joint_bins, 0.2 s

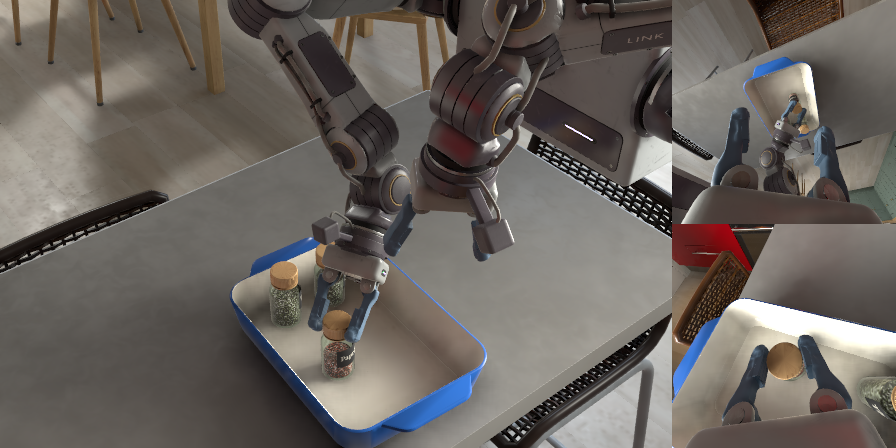R joints 103 10 49 119 30 53 153, 387 -3 90, 68 36 -64, 47 -88 0, 31. L joints 154 23 41 105 46 -52 45, 376 147 315, 2 -15 -99, 81 -58 11, 72. Torso joints 591. Camera 862 628 893, -47 -62 -63, -79 61 -1

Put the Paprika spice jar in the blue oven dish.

128 128 128 128 128 128 128 175 128 128 128 128 128 128 128 255 128
